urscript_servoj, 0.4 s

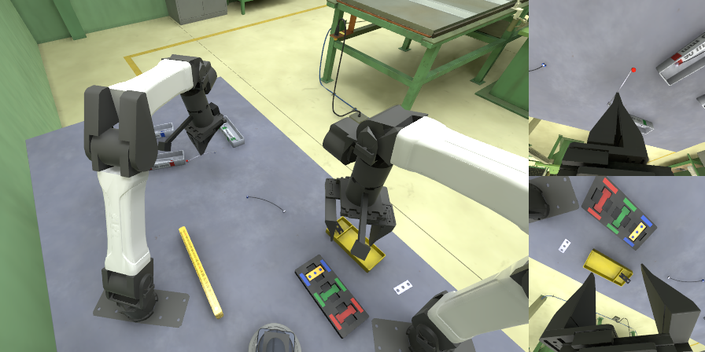R joints 41 -4 105 81 90 43, 203 -135 138, -2 -2 -100, 2 100 -2, 75. L joints 7 31 71 71 85 -30, 459 261 92, 12 -10 -99, 59 80 -1, 0. Camera -83 9 642, 65 8 -76, 12 -99 0
servoj([0.7195, -0.0677, 1.8265, 1.4072, 1.5701, 0.7438]) # right
rq_move(0) # right
servoj([0.1146, 0.5387, 1.2356, 1.2396, 1.4847, -0.5151]) # left
rq_move(255) # left

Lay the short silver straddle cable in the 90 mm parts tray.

servoj([-0.0885, 0.5685, 1.2065, 1.2862, 1.3709, -1.0009]) # left
